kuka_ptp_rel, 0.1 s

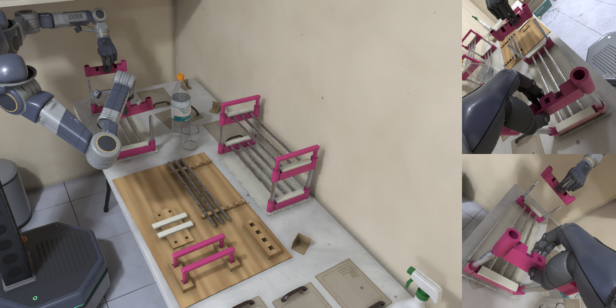R joints 43 63 -79 103 82 -64 -36, 443 -26 982, 14 10 -99, 8 99 11, 18, tips 15 29 124, 24 62 125, 6 62 125, -10 43 56, -22 41 51. L joints 61 84 -89 58 121 -92 -98, 488 369 977, 1 0 -100, 7 100 0, 17, tips 15 -29 124, 23 -61 125, 6 -61 125, -10 -43 55, -22 -42 51. Torso joints 610. Base. Camera 61 -1446 1868, 43 67 -61, 86 -50 6

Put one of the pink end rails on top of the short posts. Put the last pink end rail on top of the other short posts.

R: PTP_REL {A1 0.99, A2 -1.83, A3 0.76, A4 -1.25, A5 2.80, A6 -0.02, A7 -3.13}
R: GRIP(3.3)
L: PTP_REL {A1 0.00, A2 -0.02, A3 0.00, A4 0.00, A5 0.00, A6 -0.09, A7 -0.11}
L: GRIP(1.8)
